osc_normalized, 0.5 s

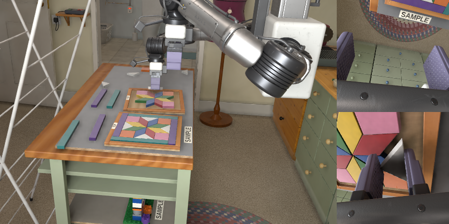R 487 -77 911, 0 25 -97, 3 -97 -25, 30. L 419 368 1156, 0 0 -100, 0 -100 0, 94. Base. Camera 430 1311 1419, 0 -91 -41, -100 -2 5

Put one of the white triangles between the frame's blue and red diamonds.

[0.001, 0.001, -0.081, 0.000, 0.000, 0.000, 0.55, 0.000, 0.000, 0.000, 0.000, 0.000, 0.000, -1.00, 0.000, 0.000, 0.000]
